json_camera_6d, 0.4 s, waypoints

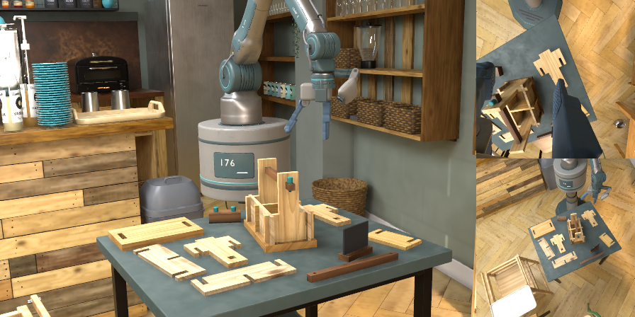R 240 -66 1583, 3 98 20, 97 2 -25, 90. Base. Camera 481, -3 -98 -19
{"arm": {"position": [0.240, -0.066, 1.583], "rotation": [0.254, -0.197, 0.947, 0.967, 0.020, -0.255], "gripper": 0.090}, "base": [0.000, 0.000, 0.000]}

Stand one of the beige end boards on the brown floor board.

{"arm": {"position": [0.240, -0.066, 1.583], "rotation": [0.254, -0.196, 0.947, 0.967, 0.019, -0.255], "gripper": 0.090}, "base": [0.077, -0.090, 0.073]}
